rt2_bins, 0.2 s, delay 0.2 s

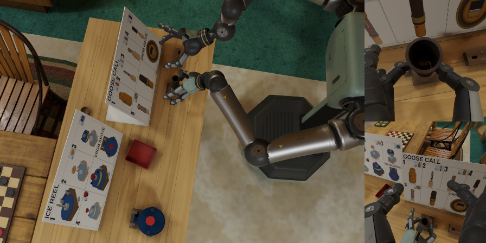R 752 -3 383, 84 19 -50, 23 -97 1, 75, tips 0 -47 145, 23 103 129, 0 45 146, -23 103 129. L 706 4 105, 65 -17 -74, -31 -95 -5, 27, tips 0 22 144, 23 -79 145, 0 -23 146, -23 -79 145. Base. Camera 691 613 1650, -1 -28 -96, -100 -7 3

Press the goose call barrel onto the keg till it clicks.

0 128 128 128 128 128 128 103 128 128 128 128 128 128 128 128 128 128 128 128 128 128 127 128 128 128 230 128 128 128 128 128 128 128 128 128 128 128 128 128 128 128
